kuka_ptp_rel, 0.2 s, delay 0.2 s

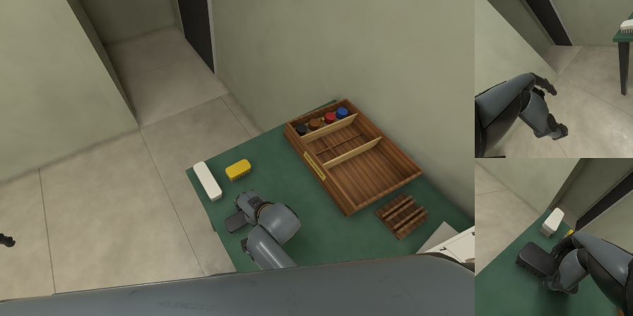R joints -29 13 -42 116 -16 -49 13, 337 -58 46, 0 0 -100, 91 41 0, 41, tips 17 16 123, 26 74 125, 6 74 124, -13 41 59. L joints -52 20 40 137 59 -64 -20, 232 508 208, 0 1 -100, -100 -8 0, 46, tips 16 -4 123, 27 -88 125, 6 -44 75, -13 -40 66. Torso joints 804. Base. Head -6 58. Camera 118 -7 744, 52 -5 -85, -10 -100 0

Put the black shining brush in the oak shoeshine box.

R: PTP_REL {A1 0.18, A2 0.43, A3 -0.40, A4 5.22, A5 0.72, A6 -5.05, A7 -0.97}
R: GRIP(25.7)
R: SET_ring({ring_x -0.1, ring_y 0.8, ring_z -1.5})
L: PTP_REL {A1 0.03, A2 0.03, A3 -0.03, A4 0.00, A5 -0.05, A6 -0.01, A7 0.05}
L: GRIP(45.4)
